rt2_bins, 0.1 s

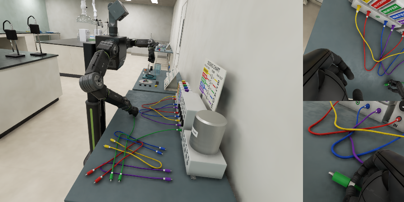R 256 -180 8, -14 43 -89, 95 31 0, 0, tips 15 30 90, 16 44 92, 6 37 55, -8 34 50, -18 33 45. L 331 240 366, -27 -91 -32, -43 -18 88, 10, tips 15 -23 91, 14 -56 92, 5 -36 62, -9 -34 55, -18 -33 50. Base. Camera 414 -1264 628, -2 91 -41, 99 6 9

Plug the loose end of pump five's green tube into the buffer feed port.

0 128 128 136 128 128 128 255 128 128 128 128 128 128 128 128 128 128 129 127 128 128 128 128 128 128 128 128 128 222 128 128 128 128 128 128 128 128 128 128 128 128 128 128 128 128 128 128
